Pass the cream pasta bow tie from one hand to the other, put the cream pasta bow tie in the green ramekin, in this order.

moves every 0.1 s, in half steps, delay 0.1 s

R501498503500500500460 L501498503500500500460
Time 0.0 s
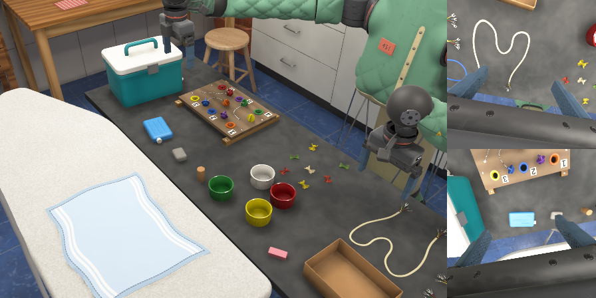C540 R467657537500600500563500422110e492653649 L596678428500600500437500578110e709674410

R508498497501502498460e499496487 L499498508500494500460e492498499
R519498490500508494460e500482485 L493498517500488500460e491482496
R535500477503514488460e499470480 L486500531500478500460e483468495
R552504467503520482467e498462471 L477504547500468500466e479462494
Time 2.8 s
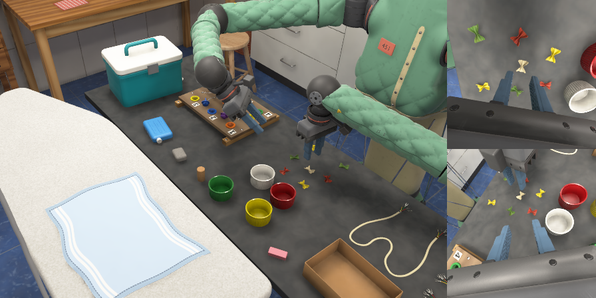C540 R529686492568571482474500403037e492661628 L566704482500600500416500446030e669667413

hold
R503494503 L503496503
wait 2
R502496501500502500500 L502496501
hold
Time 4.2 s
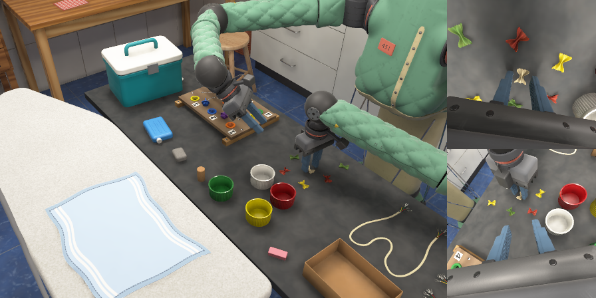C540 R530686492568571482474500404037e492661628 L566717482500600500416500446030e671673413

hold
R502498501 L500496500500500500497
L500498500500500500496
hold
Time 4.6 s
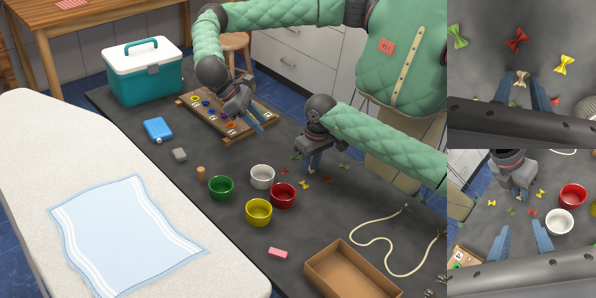C540 R530686492568571481474500404037e492661628 L566718482500600500416500446030e671674413

hold
L501496503500500500497
hold
L502496501500500500497
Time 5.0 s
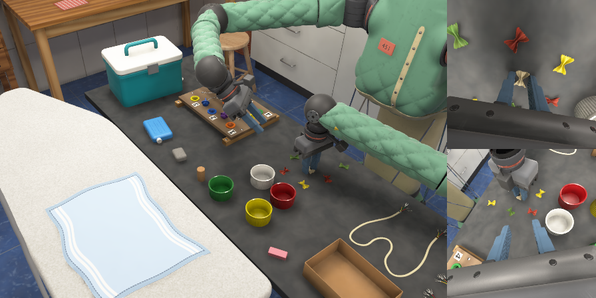C540 R530686492568571482474500404037e492661628 L566718482500600500416500446023e671674413

hold
L502498501500500500497
hold
hold
L502498501499500502496
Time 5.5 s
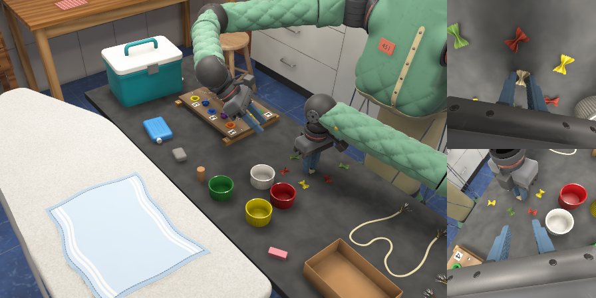C540 R530686492568571482474500404037e492661628 L566718482500600500416500446019e671674413

L502498501499500502509
hold
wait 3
L501490503500502500500
L499480502500504504500
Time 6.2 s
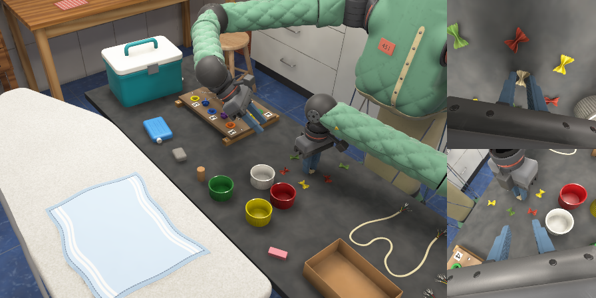C540 R530686492568571482474500404037e492661628 L566718482499600500416499446019e671674413

L494466504500510511500
L490456505497518518500e506484496
L482454508496522522500
L475456509497524525500
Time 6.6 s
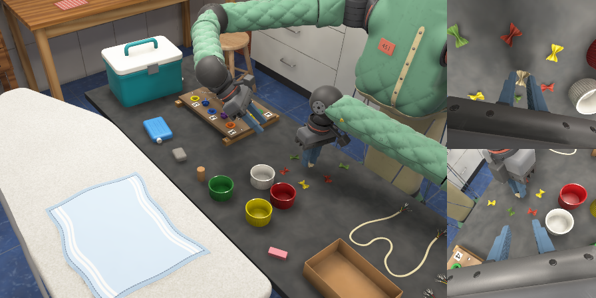C540 R530686492568571482474500404037e492661628 L564711482490599499411490455019e672671413

L468460511497524525500
L466466510497524525500
L463468513496524526500
L462472515497524525500
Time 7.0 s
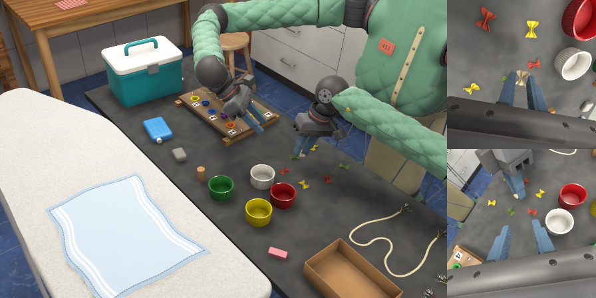C540 R530686492568571482474500404037e492662628 L557703484472596500408473472019e673670412

L460474514497524525500
L458476514498524527500
L458476514498526527500e499508502
L458476514497524525500e497510501
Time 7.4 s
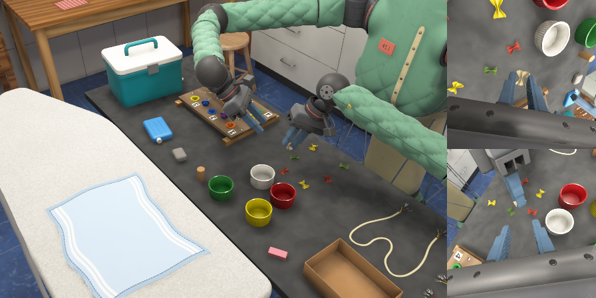C540 R530686492568571482474500404037e492662628 L547698487454589504411455490019e673671413

L460478514497524525500e497518503
L459478516496524526500
L463478513497524525500
L468478511497522525500
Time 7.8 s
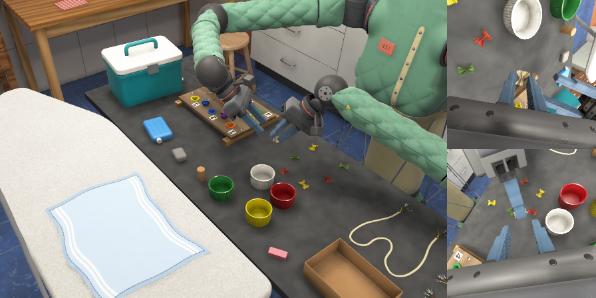C540 R530686492568571482474500404037e492662628 L538693490440579512421439508019e672673413

L478482506498518521500
L488486504499514514500
L495492502499508508500
hold
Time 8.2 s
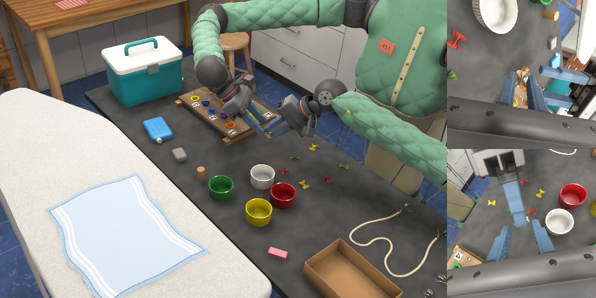C540 R530686492568571482474500404037e492662628 L533690491432571519431430518019e673676413

hold
hold
R514510497
R524520494
R524520494
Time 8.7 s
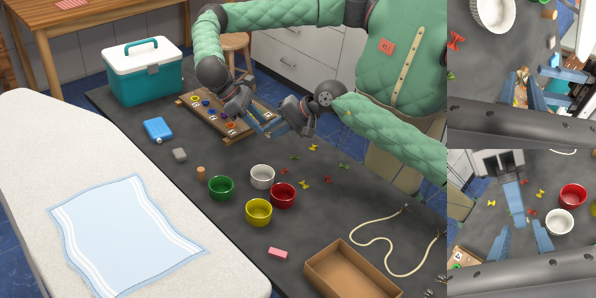C540 R531687492568571481474500404037e492662628 L533690491432571519432429518019e674676413

R517516496
R511508500
hold
R502496501
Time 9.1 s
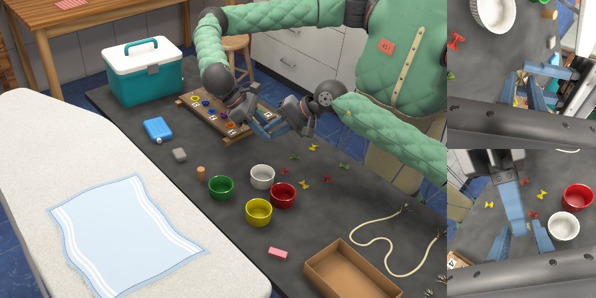C540 R534691491568571482474500404037e493664627 L533690491432571519432429518019e673676413

R502496501500500500497
R502498501500500500496
R502498501
R502498501500500500497
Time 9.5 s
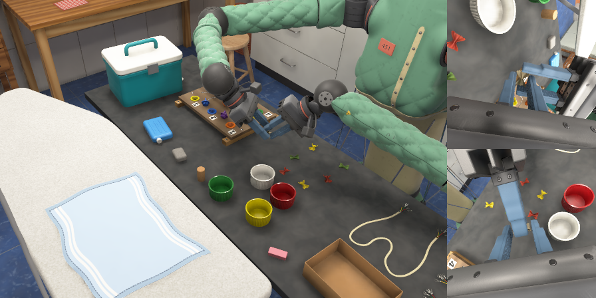C540 R534691491568571482474500404033e493664627 L533690491432571519432429518019e674676413

hold
R502496501500500500497
hold
R502496501499500502497
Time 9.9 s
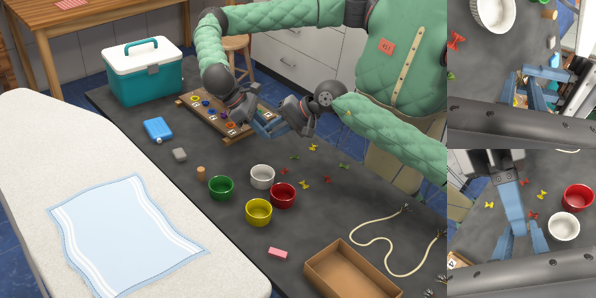C540 R534691491568571482474500404028e493664627 L533690491432571519432429518019e674676413

hold
hold
R501498503498500499496
R502498501498500499508
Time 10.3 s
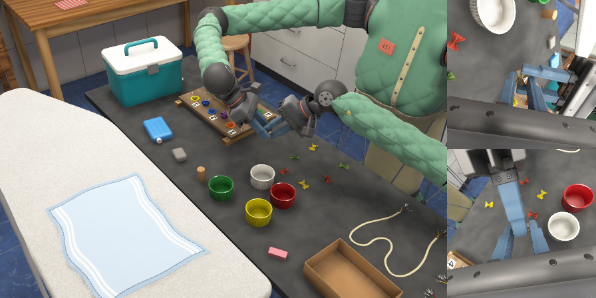C540 R534691491568571482474500404028e493664627 L533690491432571519432429518019e674676413

R502496501500500500500
R502496501
hold
hold
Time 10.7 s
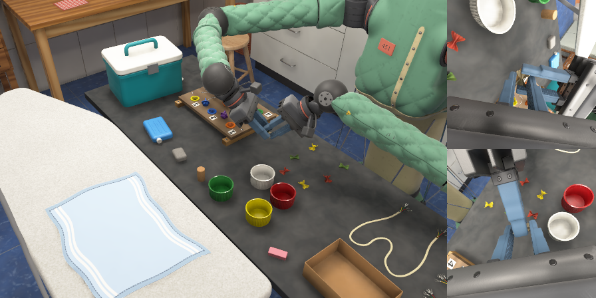C540 R534691491568571481474500403028e493664627 L533690491432571519432429518019e674676413

hold
L501498503500500500511
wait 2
L502496501
L509488499
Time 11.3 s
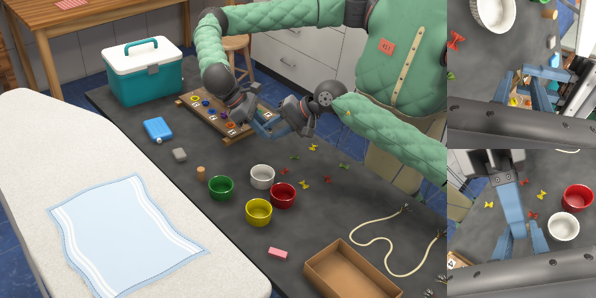C540 R534691491568571481474500404028e493664627 L533690491432571519432429518030e673676413

L523476496
R497498497501500503500 L540464492
R488498487503500510500e501484470 L555454485e543478489
R472500472505500519500 L566450481e557472486
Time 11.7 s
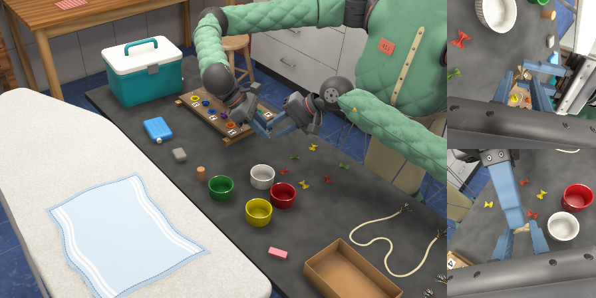C540 R534691490568571482474500403028e493664626 L538686490432571519432429518030e677674412

R457502457508500529500 L570452480e563474486
R448506447508500533500 L569458482
R443508443510500534500 L571464483
R440510444510500534500 L560474485
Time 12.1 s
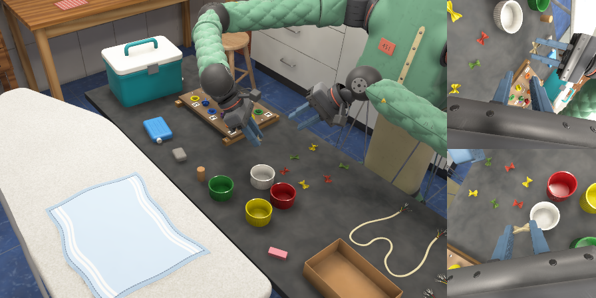C540 R525692481553583486474500403028e494656616 L552677486432571519432429518030e692667409

R442512445508500535500e518462415 L542482491
R442516445508500535500 L522490498
R442518449508500535500 L508494501
R444524450510500536500
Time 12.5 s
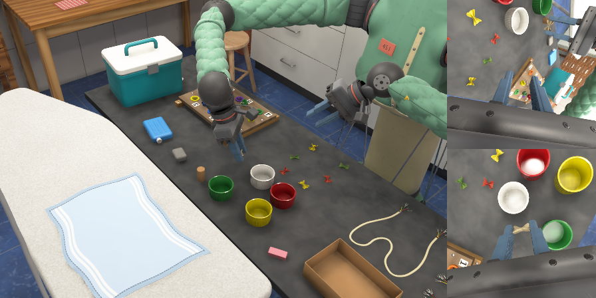C540 R512696469531595492474500403028e497647600 L562673483432571519432429518030e702666408

R448530452510500536500
R461528463507500531500e526490433
R473522476506500524500e522490449
R485512490502500516500e515500463
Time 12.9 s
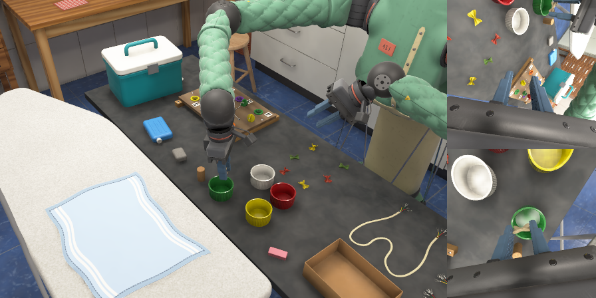C540 R502702458507600499474501403028e502642586 L562673483432571519432429518030e702665408

hold
hold
R500498504500500500500
L501498503
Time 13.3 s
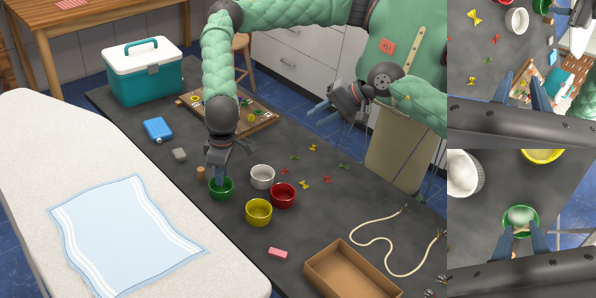C540 R500704456500600500474500403028e503641583 L562673483432571519432429518030e702665408

hold
hold
hold
R500496504
hold
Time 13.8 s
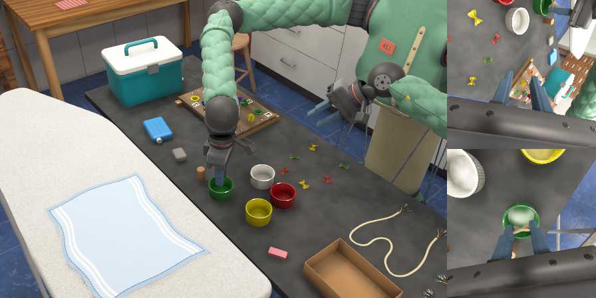C540 R500704456500600500474500403028e503641583 L562673483432571519432429518030e702665408

hold
R499496502
R499498502
R500512504
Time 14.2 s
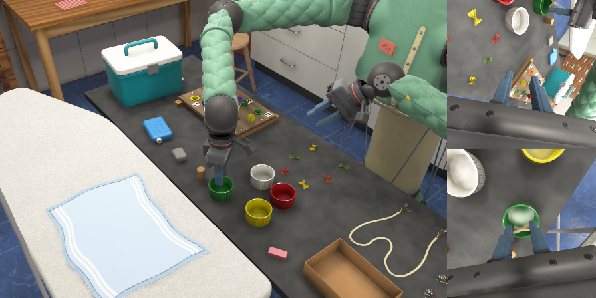C540 R500704456500600500474500403028e503641583 L562673483432571519432429518030e702665408

R500528504
R500540504 L499498504
R501542503
R501532503499502502500
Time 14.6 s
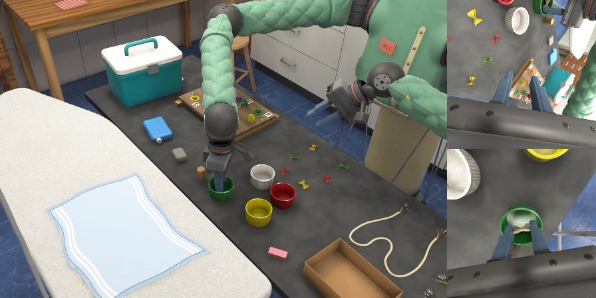C540 R500711457501600500474500403028e503644583 L562673483432571519432429518030e702665408

R501516503
R501504503
Re507508483
hold
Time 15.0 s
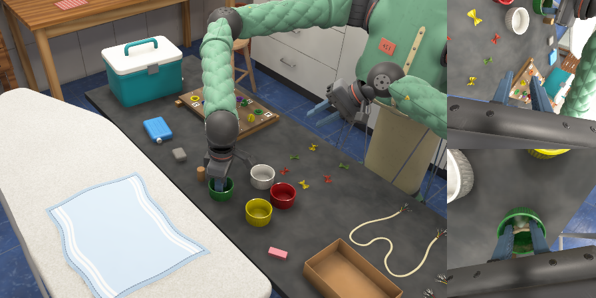C540 R500715457500600500473500404028e503647583 L562673483432571519432429518030e702665408

hold
R501498503500500500510
R500498504500500500504 L500496504
hold
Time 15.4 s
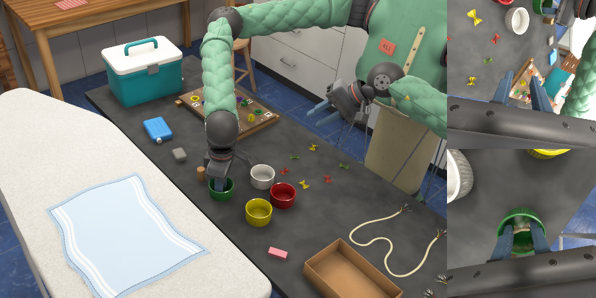C540 R500715456500600500473500404036e503647583 L562673483432571519432429518030e702665408

hold
R501496503
hold
R501494503
R499480502
